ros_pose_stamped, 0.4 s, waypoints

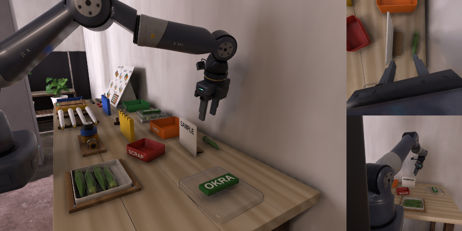R 684 -146 142, 7 31 -95, 97 22 14, 46. Base. Camera 264 -682 329, 46 85 -27, 88 -48 -2
pose: {position: {x: 0.6836, y: -0.1463, z: 0.1423}, orientation: {x: -0.607, y: -0.778, z: -0.145, w: 0.071}}
gripper: {position: 0.0455}
base: {forward: 0.0000, left: 0.0000, turn_left: 0.000}

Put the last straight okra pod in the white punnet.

pose: {position: {x: 0.7250, y: -0.1467, z: 0.0942}, orientation: {x: -0.679, y: -0.655, z: -0.283, w: 0.170}}
